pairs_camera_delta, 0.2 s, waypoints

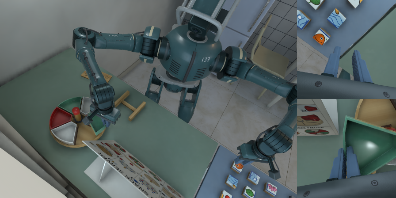R -181 106 783, -13 60 79, -90 -41 16, 4. L 380 257 745, -15 59 79, -98 -16 -7, 24. Base. Camera 870, 14 -59 -79

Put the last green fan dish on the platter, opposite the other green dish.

R: position x=-50 y=+11 z=-32 rotation rx=-2.8 ry=+11.8 rz=+16.9 grip=-4 | L: position x=+0 y=+0 z=+0
